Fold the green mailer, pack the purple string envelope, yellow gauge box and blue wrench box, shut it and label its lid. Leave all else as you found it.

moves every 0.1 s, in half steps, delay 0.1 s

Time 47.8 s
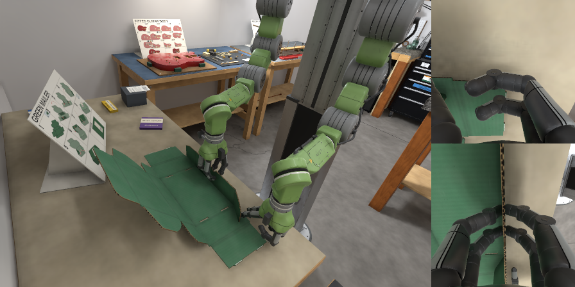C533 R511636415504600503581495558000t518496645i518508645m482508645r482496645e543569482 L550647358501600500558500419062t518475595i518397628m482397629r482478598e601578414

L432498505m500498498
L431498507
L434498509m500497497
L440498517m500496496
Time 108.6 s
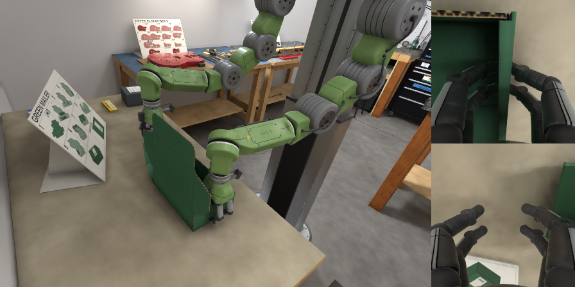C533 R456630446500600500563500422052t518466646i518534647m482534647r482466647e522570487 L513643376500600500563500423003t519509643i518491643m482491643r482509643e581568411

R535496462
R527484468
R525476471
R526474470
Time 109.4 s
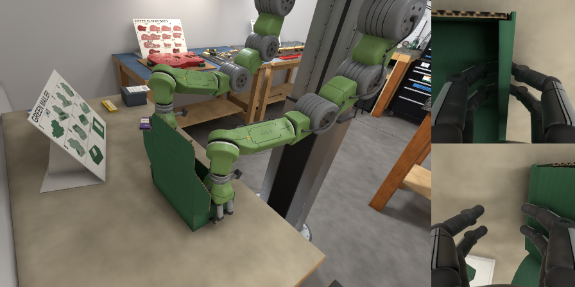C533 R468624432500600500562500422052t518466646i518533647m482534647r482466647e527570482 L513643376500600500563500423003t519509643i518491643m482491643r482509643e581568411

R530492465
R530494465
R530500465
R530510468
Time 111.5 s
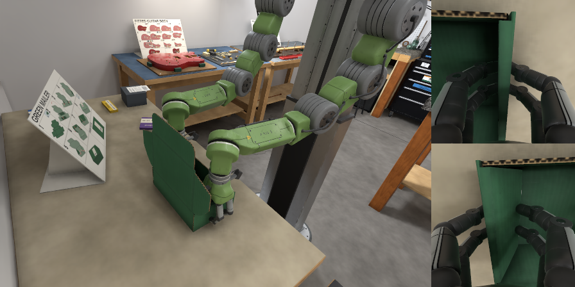C533 R478641419500600500562500422031t518476645i518523645m482523645r482478645e529572477 L513643376500600500563500423003t519509643i518491643m482491643r482509643e581568411

R502506501t500497501i500504502m500504502r500495501
Ri500507503m500507503r500493502
Ri500507503m500507503r500493502
Ri500504501m500504501r500497501
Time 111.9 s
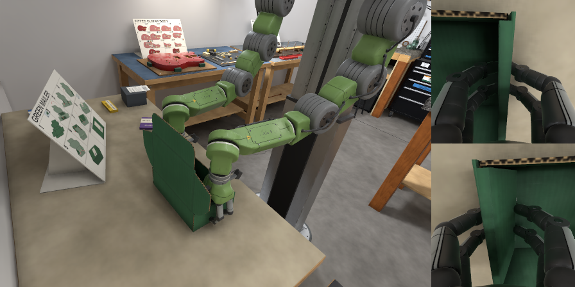C533 R478642419500600500562500422034t518475646i518525646m482525647r482475646e529573477 L513643376500600500563500423003t519509643i518491643m482491643r482509643e581568411

Rt500503501i500499500m500499500r500505500
R498500506t500504500i500497499m500497499r500507499
R496500507t500505500i500498499
R495498509t500505500i500498499r500506500
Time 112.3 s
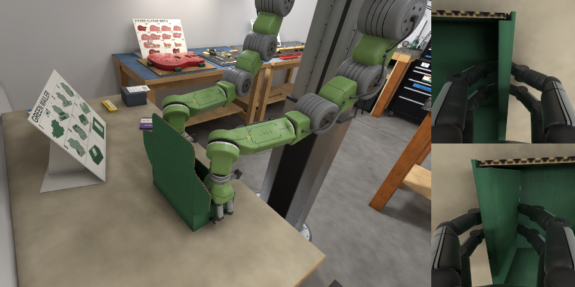C533 R478642420500600500562500422036t518476647i518528648m482528648r482476647e529573477 L513643376500600500563500423003t519509643i518491643m482490643r482509643e581568411

R495498509t500505500r500505500
R493498508t500505500r500505500
R493498508498500499500t500505500r500506500
R495498506491500492500t500505500i500499500m500498499r500505500
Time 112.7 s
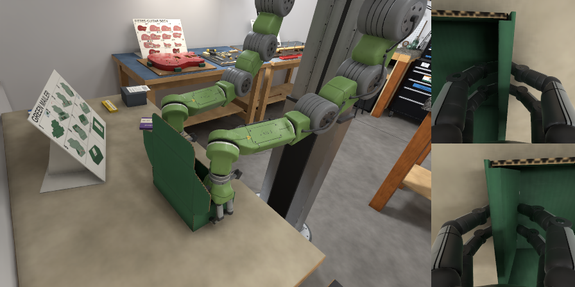C533 R477642421500600500562500422029t518483647i518528647m482529648r482483647e529573478 L513643376500600500563500423003t519509643i518491643m482490643r482509643e581568411

R498498506485500487500t500505500r500505500
Rt500505500r500506500
R500498503494500498500t501500500m500498500r500506500
Rt500509496i500484495m500484495r500513494
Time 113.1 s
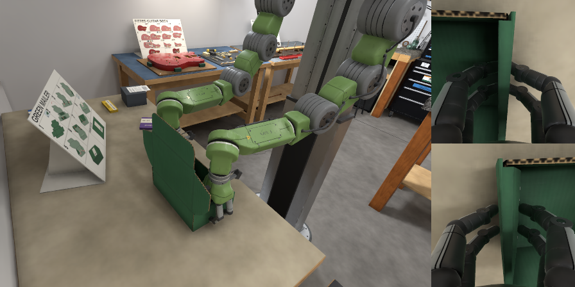C533 R476642422506600493562491422026t518487647i518529647m482530647r482488647e528573480 L513643376500600500563500423003t519509643i518491643m482490643r482509643e581568411

R503500500503500503500t500521489i500465486m500465486r500529482
R504502498513500509500t500531480i500452473m500451473r500542467
R505504497521500515500t500530480i500453474r500542467
R508504494526500519500t500526483i500468482m500467482r500538471
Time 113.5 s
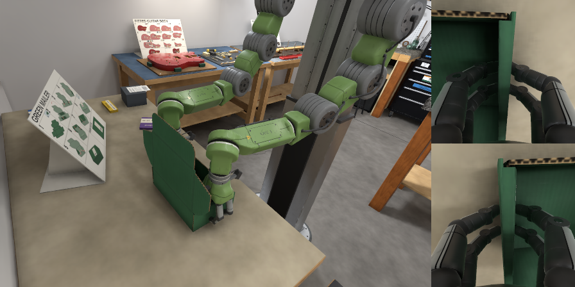C533 R476643422503600496562495422003t518495643i518514642m482514642r482496643e528573479 L514643375500600500563499423003t519509643i518491643m482491643r482509643e581568411

R508502494523500520500m500468483
R507500495514500512500
R505500497503500503500t500527481i500469483r500539469
R503500500494500495500
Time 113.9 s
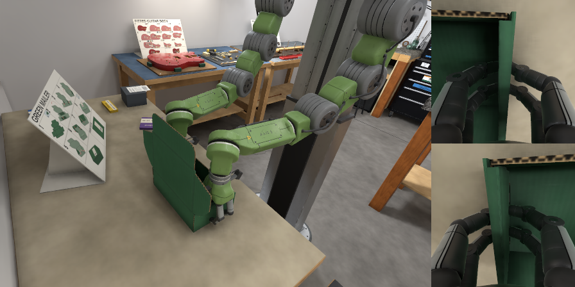C533 R476643422491599511562514423003t518494644i518513642m482513642r482495644e530572475 L514643375500600500563500423003t519509643i518491643m482491643r482509643e581568411

R503500500488500490500
R503498500485500487500
R503498500486500488500
R503498500491500492500
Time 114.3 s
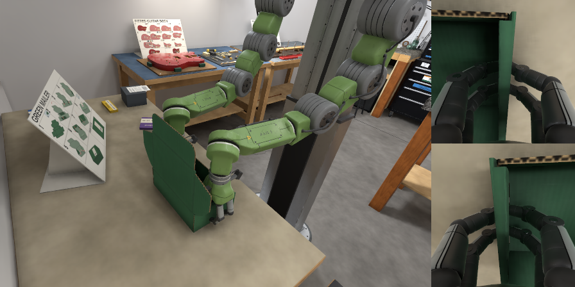C533 R476643422497600504562505422003t518495644i518513642m482514643r482495644e529573477 L514643375500600500564500423003t519509643i518491643m482491643r482509643e581568411

R504498498
hold
hold
Rt500519489i500478490m500478490r500528482 Lt500483491i500522489m500522489r500474485
Rt500505498i500494499m500494499r500507497 Lt500496498i500506498m500506498r500493497
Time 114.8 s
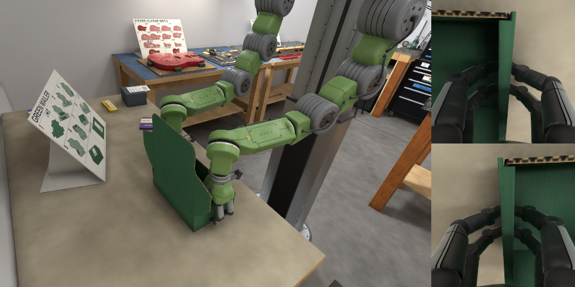C533 R476643422500600500562500422003t518495644i518514643m482514643r482496644e529573478 L514643375500600500564500423003t519509643i518491643m482491643r482509643e581568411

Rt500499500i500501500m500501500r500499500 Lt500501500i500499500m500499500r500501500
Rt500499500 Lt500501500i500499500
Rt500499499i500502499m500502499r500499499 Lt500501500i500498500m500498500r500501500
Rt500499499i500502500m500502500r500499499 Lt500501500i500498500m500498500r500501500
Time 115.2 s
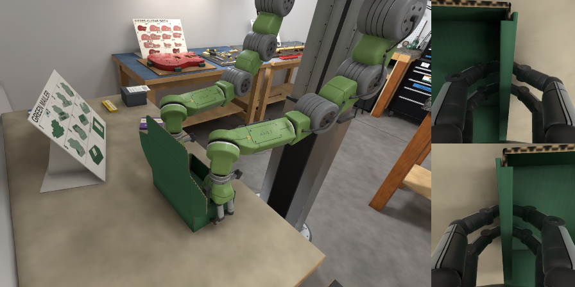C533 R476643422500600500562500422008t518492645i518515643m482516643r482492645e529573478 L514643375500600500564500423007t519512644i518489643m482489643r482512644e581568411

Rt500490500i500508501m500508501r500491500 Lt500508501i500491501m500491501r500508501
Rt500485501i500510502m500510502r500484501 Lt500513502i500488502m500488502r500513502
Rt500487502i500509503m500508503r500484502 Li500489503m500489503r500512502
Rt500494501i500504502r500491501 Li500493502m500493502
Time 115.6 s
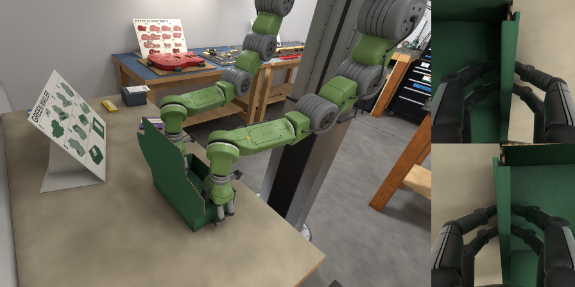C533 R476643421500600500562500422028t518480645i518524645m482524645r482481645e529573478 L513643376500600500563500423027t519522645i518480645m482480645r482521645e581568411

R502494501t500499501i500500501m500500501r500498501 L502492501t500502501i500496501m500496501r500503501
R503476500i500498500m500497500 L503476500
R504456498i500497500m500497500 L504458498500502500500e501498498
R504440498499498502500 L504442498
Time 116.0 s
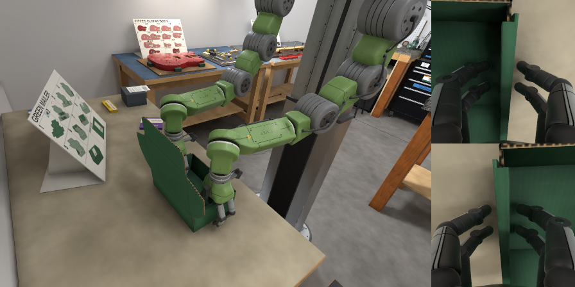C533 R477641421500600500562500422033t518477646i518525646m482525646r482476647e529573478 L514641376500600500563500423035t519526646i518475646m482475646r482526646e582568411

R504432498 L503432500
R503426500 L502426501
R502432501 L502432501
R500460500 L500460500
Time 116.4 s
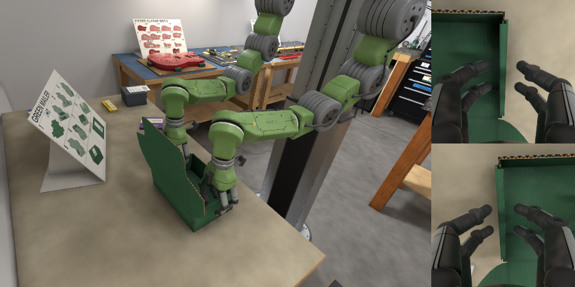C533 R477628421499600499563500422030t518477646i518523646m482523646r482477647e530571478 L514628375499600500563500422036t519526647i518474646m482474646r482526647e583565411

R500486500 L500486500
hold
hold
Rt500503500i500497501m500497500r500504500 Lt500496500i500503500m500503500r500496500
